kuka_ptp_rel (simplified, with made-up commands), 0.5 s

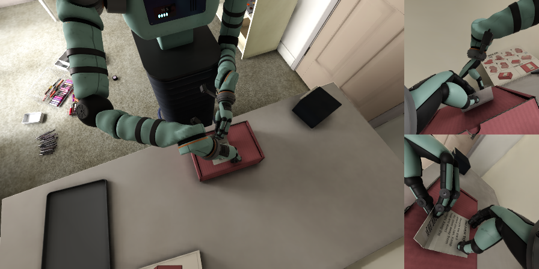R joints 56 28 -48 85 83 -72 8, 519 -8 883, 0 1 -100, 43 90 1, 42, tips 12 12 105, 18 67 106, 4 67 105. L joints -2 1 -28 116 2 -32 38, 439 -1 900, 52 -55 -65, -79 -2 -62, 0, tips 12 -37 104, 15 -44 105, 4 -45 106. Torso joints 271. Base. Camera 656 -141 1473, -38 15 -91, 36 93 0

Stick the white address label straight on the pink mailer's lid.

R: PTP_REL {A1 -5.29, A2 7.46, A3 4.53, A4 7.72, A5 7.51, A6 1.87, A7 -9.75}
R: GRIP(42.6)
R: SET_thumb({thumb_x 0.2, thumb_y -0.2, thumb_z -1.1})
R: SET_index({index_x 0.0, index_y -1.4, index_z 0.0})
R: SET_middle({middle_x 0.0, middle_y -1.4, middle_z -0.6})
L: PTP_REL {A1 -0.32, A2 -0.02, A3 -0.16, A4 0.32, A5 -0.18, A6 0.04, A7 -0.08}
L: SET_thumb({thumb_x -1.1, thumb_y 0.5, thumb_z 0.2})
L: SET_index({index_x 0.3, index_y -5.1, index_z 3.0})
